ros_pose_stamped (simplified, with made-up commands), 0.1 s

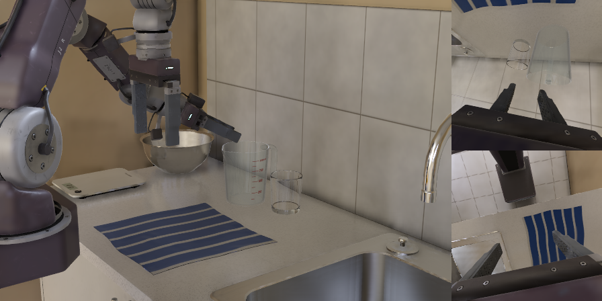R 406 36 281, 0 0 -100, 0 100 0, 110. L 720 225 197, 83 -29 -47, 34 94 3, 50. Camera -185 -1023 575, 56 79 -26, 81 -58 0
right_pose: {position: {x: 0.4058, y: 0.0356, z: 0.2811}, orientation: {x: 0.000, y: -1.000, z: 0.001, w: 0.001}}
right_gripper: {position: 0.1100}
left_pose: {position: {x: 0.7204, y: 0.2249, z: 0.1973}, orientation: {x: 0.156, y: 0.844, z: -0.079, w: 0.508}}
left_gripper: {position: 0.0500}

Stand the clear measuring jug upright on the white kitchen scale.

right_pose: {position: {x: 0.4058, y: 0.0355, z: 0.2811}, orientation: {x: 0.000, y: -1.000, z: 0.001, w: 0.000}}
left_pose: {position: {x: 0.7237, y: 0.2242, z: 0.1937}, orientation: {x: 0.156, y: 0.844, z: -0.079, w: 0.507}}
